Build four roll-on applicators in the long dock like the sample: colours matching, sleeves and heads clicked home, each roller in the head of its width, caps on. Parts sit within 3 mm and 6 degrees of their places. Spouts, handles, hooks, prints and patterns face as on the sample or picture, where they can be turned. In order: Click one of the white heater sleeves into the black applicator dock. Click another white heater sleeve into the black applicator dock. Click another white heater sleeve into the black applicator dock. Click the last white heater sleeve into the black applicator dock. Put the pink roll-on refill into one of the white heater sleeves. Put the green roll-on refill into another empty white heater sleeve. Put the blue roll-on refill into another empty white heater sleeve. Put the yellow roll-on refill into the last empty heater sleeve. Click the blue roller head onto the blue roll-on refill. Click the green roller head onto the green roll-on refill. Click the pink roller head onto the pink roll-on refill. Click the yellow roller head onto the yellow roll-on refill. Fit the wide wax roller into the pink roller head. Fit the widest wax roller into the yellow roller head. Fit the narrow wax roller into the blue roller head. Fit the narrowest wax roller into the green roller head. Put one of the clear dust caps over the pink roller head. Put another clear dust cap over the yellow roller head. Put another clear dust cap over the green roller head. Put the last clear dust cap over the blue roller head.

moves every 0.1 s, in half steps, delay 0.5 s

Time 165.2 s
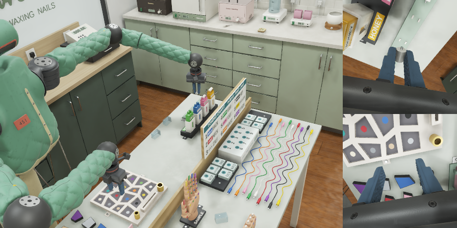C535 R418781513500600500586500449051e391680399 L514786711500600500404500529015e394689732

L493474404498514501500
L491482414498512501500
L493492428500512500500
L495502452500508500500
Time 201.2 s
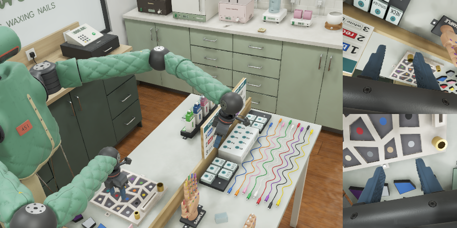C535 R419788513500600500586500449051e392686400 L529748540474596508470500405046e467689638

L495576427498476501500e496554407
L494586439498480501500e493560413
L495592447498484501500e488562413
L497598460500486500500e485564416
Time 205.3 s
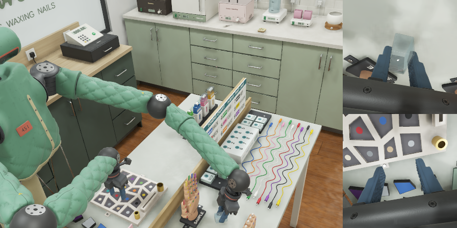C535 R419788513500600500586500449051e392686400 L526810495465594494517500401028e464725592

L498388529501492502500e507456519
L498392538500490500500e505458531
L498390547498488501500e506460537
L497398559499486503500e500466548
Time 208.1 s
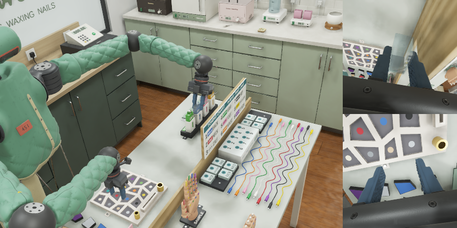C535 R419788513500600500586500449051e391687399 L510746609482593469586500448028e427693709

L464548585
L471550566
L476550549
L486540526
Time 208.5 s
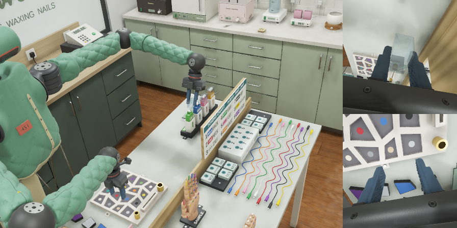C535 R418788513500600500586500449051e391687399 L503754631482593469586500448028e412693722

L492530512
L497516504
hold
hold
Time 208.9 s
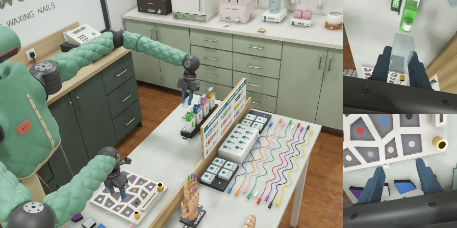C535 R418788513500600500586500449051e391687399 L497765648482593469585500448028e399694729

hold
hold
hold
hold
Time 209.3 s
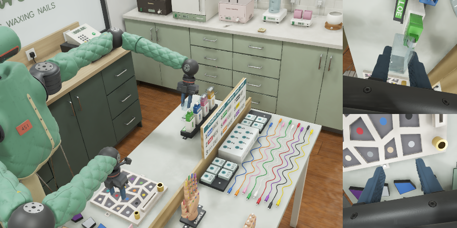C535 R419788513500600500586500449051e391687399 L496771651481593469585500448028e398695730

hold
L498474496
L500454496499500498500
L505452491
L512466488
L516498486
L514528487502500499500
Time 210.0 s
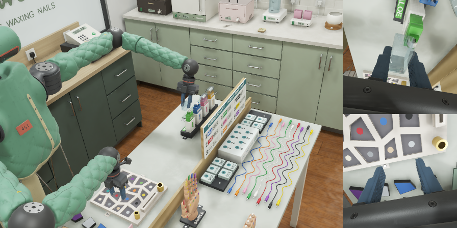C535 R419788513500600500586500449051e391687399 L496771651481593469585500448028e397695730

L507538492
L500532496e521506488
L496518500e517502490
L496508500e515504491
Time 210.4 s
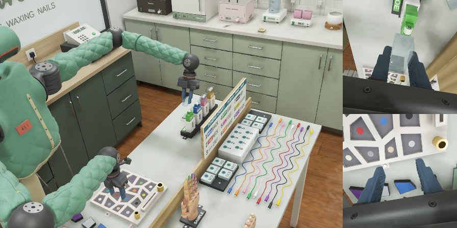C535 R418788513500600500586500449051e391687399 L498763649482593469585499448028e398694730

L496510500e517506490
L497518499e519506489
L499520498
L499516498
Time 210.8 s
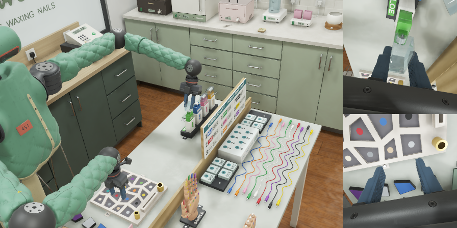C535 R419788513500600500586500449051e391687399 L500771648482594470585499448028e401695728

L497512499
L497508499
L497508499
L497512499
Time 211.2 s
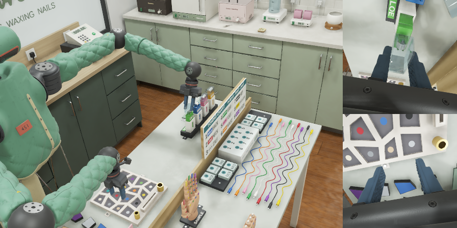C535 R418788513500600500586500449051e391687399 L500774648482594470585499448028e402695728

L496516497
L496524497
L496528497
L496532497
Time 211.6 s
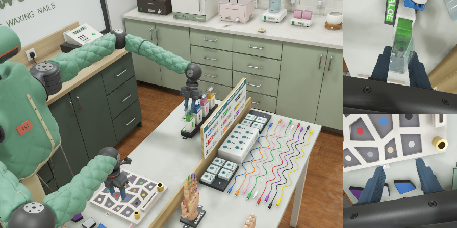C535 R419788513500600500586500449051e391687399 L500778648482594470585499448028e402696727

hold
hold
L494500496
L494494496
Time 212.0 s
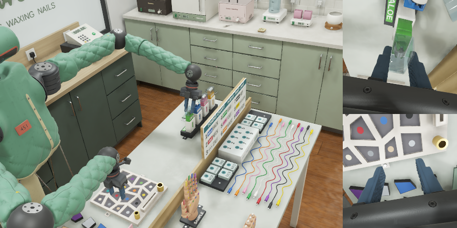C535 R418788513500600500586500449051e391687399 L500778648483594470585499448028e403696727

L494492496
hold
hold
hold
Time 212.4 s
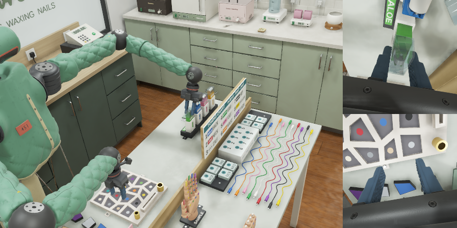C535 R419788513500600500586500449051e392687400 L500781648481593469585500448028e404697727

hold
L496494497500500500517
hold
hold
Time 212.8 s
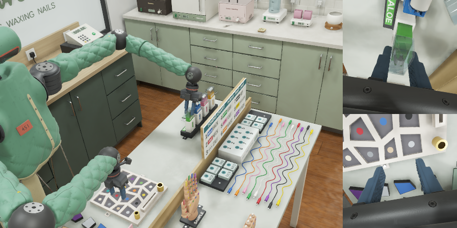C535 R419788513500600500586500449051e391687399 L500781648483594470585499448028e403697727

hold
L498490501
L498476501
L497460499
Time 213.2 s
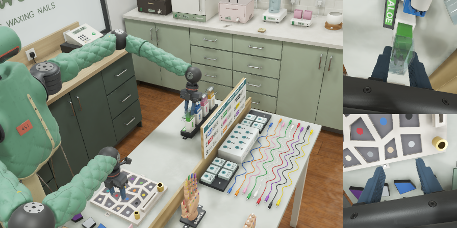C535 R419788513500600500586500449051e391687399 L500781648483594470585499448031e403697727

L497448499
L497446499
L496458500
L496474497
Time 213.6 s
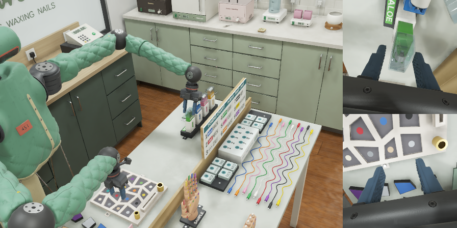C535 R419788513500600500586500449051e391687399 L500780648483594470585499448045e403697727

hold
L497494499
hold
L497496499
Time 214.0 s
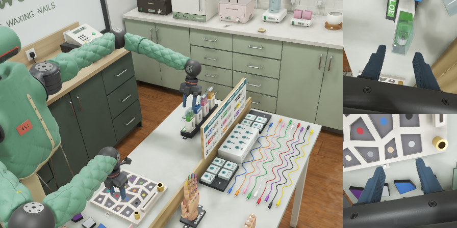C535 R418788513500600500586500449051e391687399 L500770648483594470586499448045e401695728

R497496499 L496494497
R497486499e504496503 L496484497e515490491
R496472497e504480503 L497470499e515474491
R496458497e504462505 L497456499e515460491
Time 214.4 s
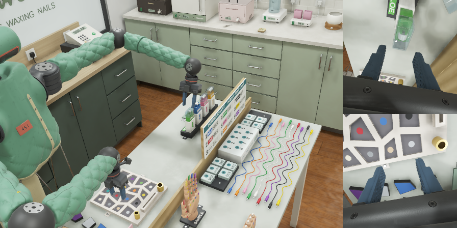C535 R419788513500600500586500449051e391687399 L500768648483594470586499448045e401695728

R496448500e504456505 L495448498e514456491
R497438499e504450505 L497436499e514454491
R497442499e504452505 L497440499e514456491
R497448499e504456505 L497446499e515458491
R497454499e504460505 L497454499e515460491
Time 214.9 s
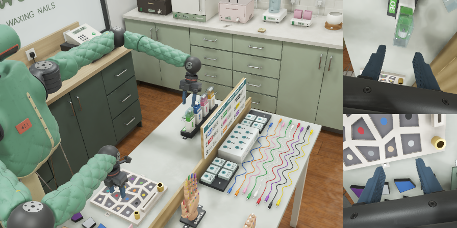C535 R419785513500600500586500449051e391684399 L500765648483594470585499448045e401692728

R497456499e504460505 L499454498e515460491
R497460499e505466506 L496460497e515464491
R497464499e506470504 L496464497e514468491
R497464499e507468506 L497460499e515466491
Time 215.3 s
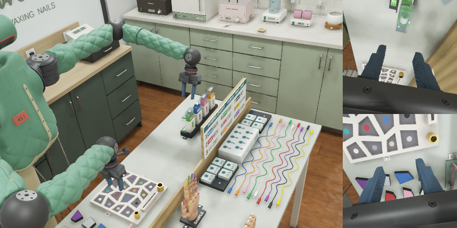C535 R419774513500600500586500449051e391673399 L500754648483594470585499448045e401681729

R496466500e508466507 L497464499e517462490
R496476500e508478507 L497474499e517474490
R496492497
hold
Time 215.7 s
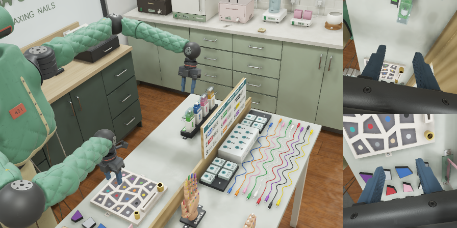C535 R419765513500600500586500449051e391664399 L500745648483594470585499448045e401673728

hold
hold
hold
R496476500 L495474498
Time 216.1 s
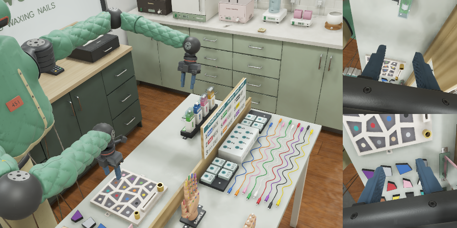C535 R418759513500600500586500449051e391658399 L500739648483594470585499448045e401665728

R496452500 L495450498
R497424499 L496420500
R497406499e492444497 L497402499
R496394497e489434501 L497392499
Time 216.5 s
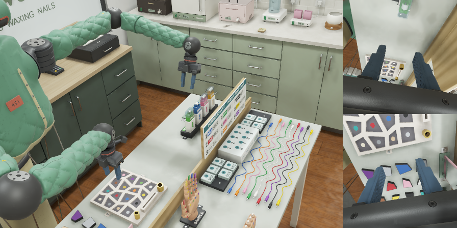C535 R419759513500600500586500449051e391658399 L500739648483594470585499448045e401665728

R497396499e488438499 L497390499
R497408499e488452499 L497392499
R497420499e491458500 L496390497
R497444499 L496406497
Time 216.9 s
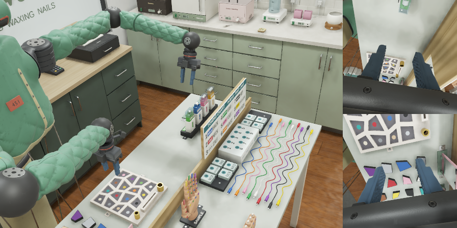C535 R419750513500600500586500449051e389653398 L500730648483594470585499448045e400664729

R497462499 L497420499
R496480497 L497442499
L496458497
L496478497
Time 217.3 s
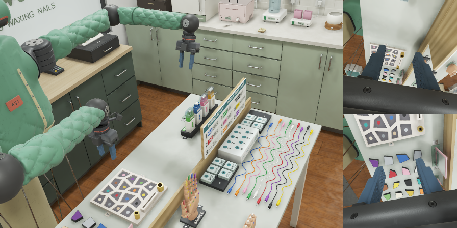C535 R419729513500600500586500449051e386639396 L500707648483594470586499448045e399661729

hold
hold
hold
R497498499
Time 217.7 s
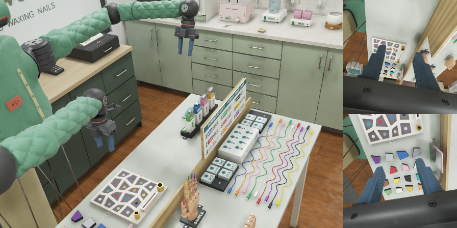C535 R418720513500600500586500449051e384634396 L500691648483594470586499448045e401659729

L495496498
hold
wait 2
R497500499 L496498500
R497504499e507510506 L496504500e514504491
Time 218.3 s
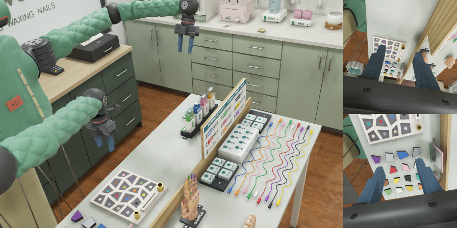C535 R419720513500600500586500449051e384634396 L500689648483594470585499448045e401659728

R496512500e507520506 L496512497e514512491
R495522498e506530504 L496518497e515524491
R496528497e506536504 L496526497e515532491
R497536499e506542504 L497534499e514540491
R497542499e507550506 L497540499e514546491
R497548499e509554505 L497546499e514548491
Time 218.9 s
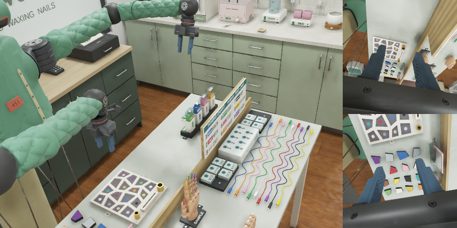C535 R419722513500600500586500449051e384635396 L499690648482594470585499448045e401659729

R496550497e509554505 L496548497e512546492
R496546497e509550505 L496544497e512542492
R497534499e506542504 L495534498e514536491
R497538499e507546506 L495536498e514540491
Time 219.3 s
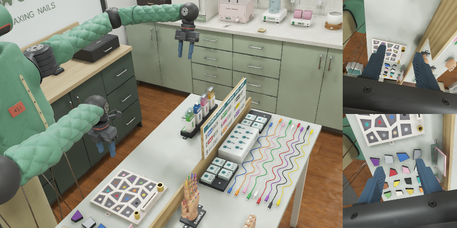C535 R418729513500600500586500449051e384641396 L499697648483594470585499448045e401665728

R496540500e507548506 L497538499e514546491
R496542497e506550504 L497542499e514548491
R497538499e506548504 L497538499e514544491
R497542499e506548504 L496538497e514542491
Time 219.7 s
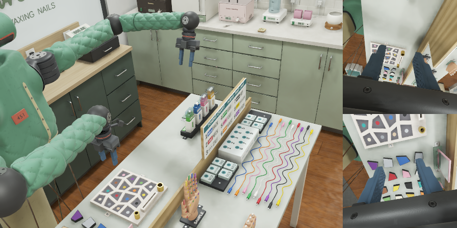C535 R419739513500600500586500449051e384651396 L500708648483594470585499448045e401675729

R497542499e507550506 L496540497e514544491
R496544497e506552504 L495542498e512548492
R497540499e506548504 L496540500e512546492
R497540499e506548504 L497540499e514544491
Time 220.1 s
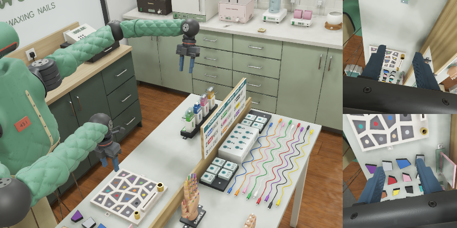C535 R419748513500600500586500449051e384660396 L499717648483594470585499448045e401684729

R497542499e506550504 L497538499e514546491
R497542499e506548504 L496538497e514546491
R497542499e506550504 L496542497e512546492
R497542499e506550504 L497542499e512546492
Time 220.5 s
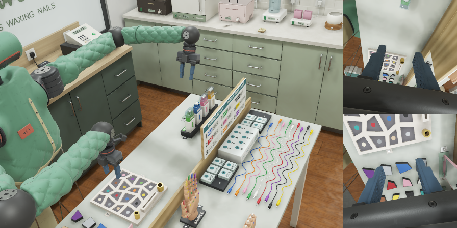C535 R418758513500600500586500449051e384670396 L499726648483594470585499448045e401693729

R496542497e506550504 L497540499e512546492
R497540499e506546504 L497538499e512542492
R497540499e506548504 L496538497e512542492
R497540499e506548504 L497538499e512546492
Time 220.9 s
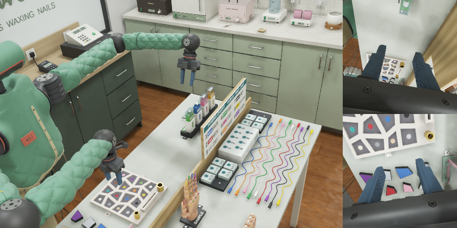C535 R418767513500600500586500449051e384679396 L499736648483594470585499448045e401702728

R497538499e506546504 L497538499e512544492
R497538499e506546504 L497536499e512542492
R497540499e506546504 L496536497e512542492
R497540499e506546504 L496538497e512544492
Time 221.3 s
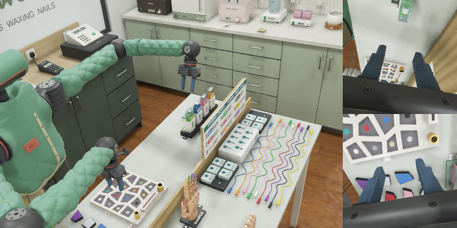C535 R419777513500600500586500449051e384689396 L499745648483594470585499448045e401712728

R497536499e506544504 L497536499e512542492
R497536499e506544504 L497534499e510540493
R497532499e504542503 L497530499e510538493
R497528499e502540504 L496526497e512542492
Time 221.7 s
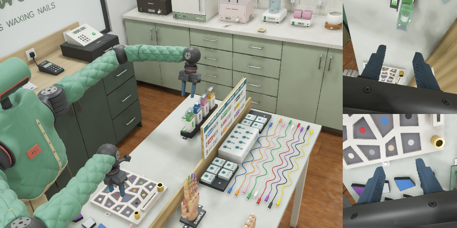C535 R418786513500600500586500449051e384697396 L499754648483594470585499448045e401721728

R496522497e504532503 L497520499e512534492
R497512499e504522503 L497512499e512520492
R497504499e506512504
hold
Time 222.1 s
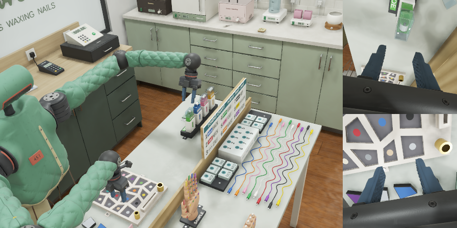C535 R418794513500600500586500449051e384706396 L499762648483594470585499448045e401729728

hold
hold
hold
hold
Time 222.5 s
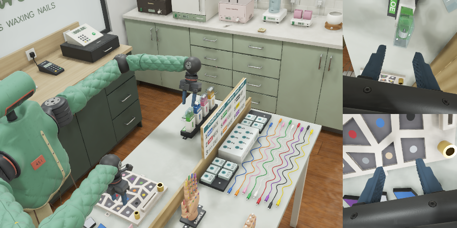C535 R419798513500600500586500449051e384712396 L499767648483594470585499448045e401736728

R497492499e506498504 L497490499e510500493
R497478499e506486504 L496478497e510486493
R497464499e506470504 L496462497e510468493
R497454499e506462504 L496450500e512460492
R497442499e504454503 L496440500e512454492
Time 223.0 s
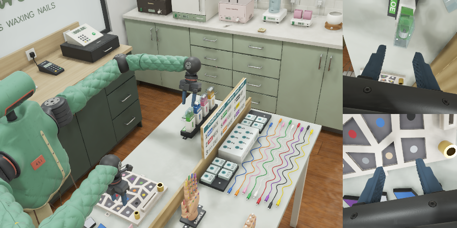C535 R418798513500600500586500449051e384712396 L499767648483594470585499448045e401735728

R497446499e504458503 L497446499e512456492
R497456499e506466504 L497454499e512462492
R497460499e506466504 L497458499e512462492
R497462499e506468504 L497462499e510462493
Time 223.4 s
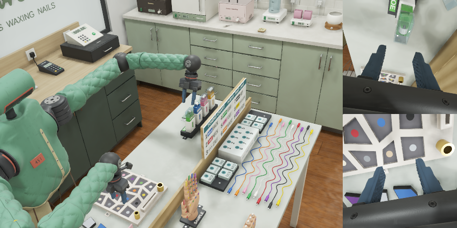C535 R418794513500600500586500449051e384708396 L499763648483594470586499448045e401732728

R497462499e506468504 L496460497e512464492
R497462499e506470504 L496460497e512466492
R497464499e506472504 L497462499e512466492
R497464499e506472504 L497464499e512468492
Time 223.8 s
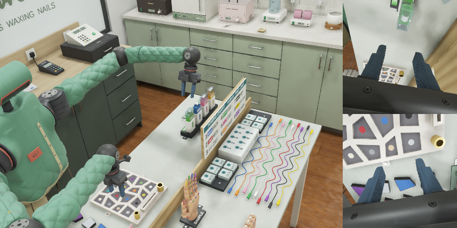C535 R418784513500600500586500449051e383698396 L499752648483594470586499448045e401723728

R497464499e506472504 L497464499e512468492
R497470499e508476503 L496470497e512470492
R497480499e511482504 L497478499e511472495
Re509492505
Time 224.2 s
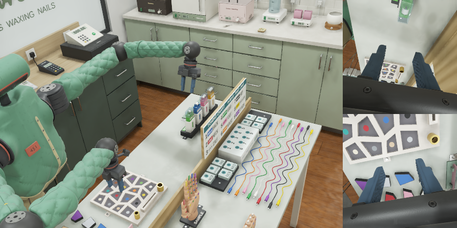C535 R419776513500600500586500449051e383690396 L499744648483594470585499448045e401715728

hold
hold
hold
L496494497499502498492
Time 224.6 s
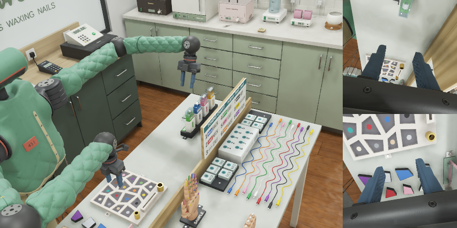C535 R418769513500600500586500449051e383683396 L499737648483594470585499448045e401708728

L497488493499508498500
L499484489502516499500
L502492486502526499500
L506504484502532499500
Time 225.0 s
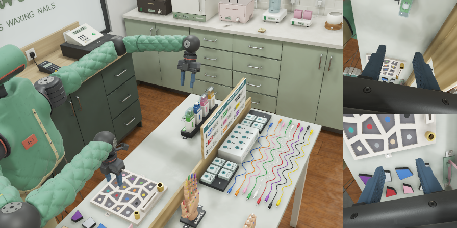C535 R419768513500600500586500449051e384682396 L500737648483594470585499448045e401707728

L506514484504534498500
R497498499 L508520483503536496500e540496473
L506524484503538496500
L507524486503538496500
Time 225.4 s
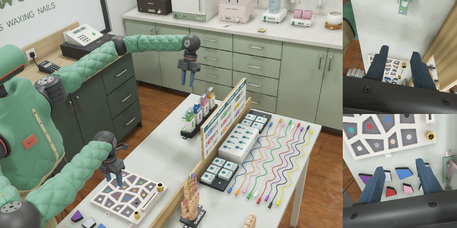C535 R418768513500600500586500449051e384682396 L500735647481594471582499443037e403706727

L508526488503536496500
L509528487503536496500
L510530489503536496500
L511530490502536495500
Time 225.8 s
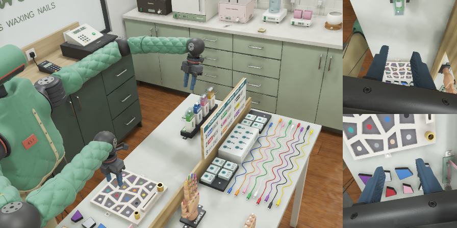C535 R419768513500600500586500449051e384682396 L502739644476595478566499425037e409706724

L511528490500538496500
L512530492500538496500
L512532492501538497500
L512532492502538495500
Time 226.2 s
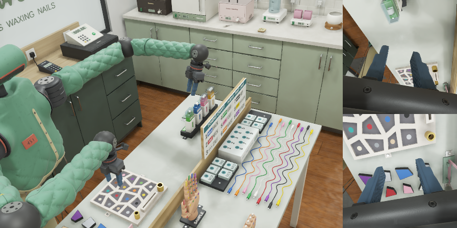C535 R419768513500600500586500449051e384682396 L504745641473595487542499409037e414707720

L513530494502536495500e527504478
L514532496500536496500e527504477
L515532495500538496500
L514534498500538496500
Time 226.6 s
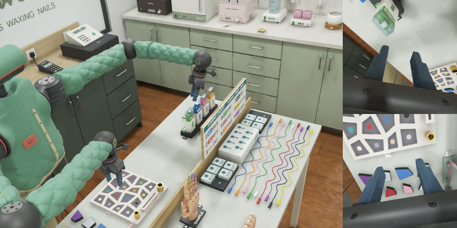C535 R419768513500600500586500449051e384682396 L507752640474596494516499401037e418708717

L514534498498536496500
L515532500498536496500
L517534499500538496500
L517536499500538496500
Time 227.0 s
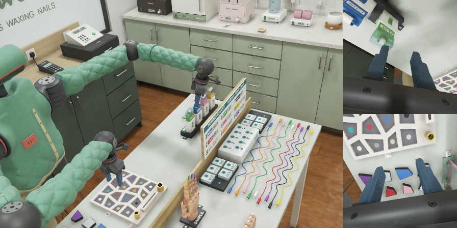C535 R419768513500600500586500449051e384682396 L511760639476597502489499401037e422709714

L518536501498538496500
L517536503498536496500
L517538503498536496500e517510483
L518540505498536496500e517510483
